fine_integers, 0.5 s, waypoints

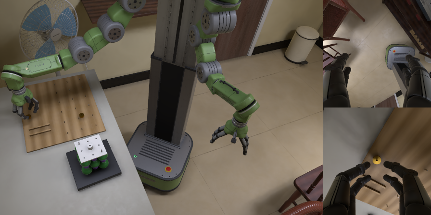R 497 -556 887, 0 0 -100, -98 18 0, 29, tips 18 -23 147, 18 23 147, -18 23 147, -18 -23 147. L 334 410 987, 0 0 -100, 0 -100 0, 126, tips 18 74 147, 18 -74 147, -18 -74 147, -18 74 147. Base. Camera 1144 317 1993, -65 -19 -74, -37 93 8
49670,-55579,88675,20116,-24128,-61,2940,1832,-2254,14668,1842,2286,14681,-1842,2275,14678,-1842,-2284,14677,33358,41021,98737,-31398,15,24,12610,1842,7399,14658,1842,-7408,14653,-1842,-7408,14653,-1843,7407,14654,0,0,0

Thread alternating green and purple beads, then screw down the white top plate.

49731,-55468,84610,20112,-24142,-35,1556,1832,-1354,14668,1842,1389,14681,-1842,1377,14678,-1842,-1386,14677,33376,41021,98733,-31396,15,27,12610,1842,7402,14656,1842,-7410,14652,-1842,-7410,14652,-1842,7410,14652,-1,15,2
